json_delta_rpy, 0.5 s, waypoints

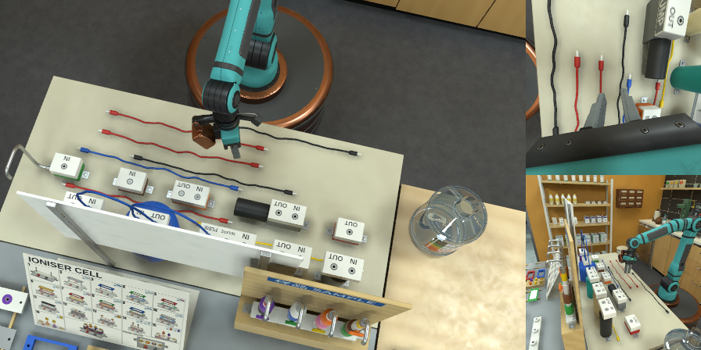R 541 154 899, 18 29 -94, 82 48 31, 27. Base. Camera 1116 418 2494, -32 -10 -94, -43 90 5

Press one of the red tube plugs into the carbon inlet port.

{"arm": {"position": {"x": -76.3, "y": 39.2, "z": -60.1}, "rotation": {"roll": 4.1, "pitch": 21.5, "yaw": -14.1}}, "base": {"forward": -0.1, "left": 0.0, "turn_left": 0.0}}
